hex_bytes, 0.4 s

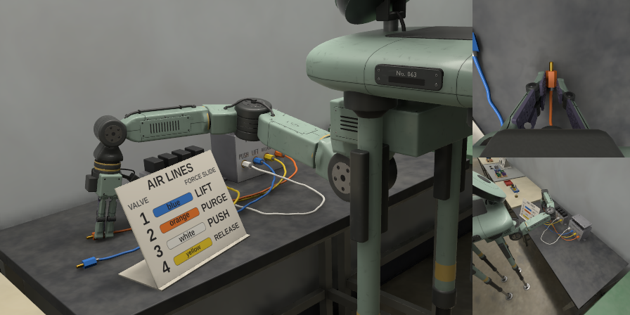R -368 570 1333, -18 98 -10, -49 0 87, 18. Base. Camera 593, -2 29 96, 100 7 0

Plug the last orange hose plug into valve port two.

7F074D4E17C7A0D8E1FF5800800800
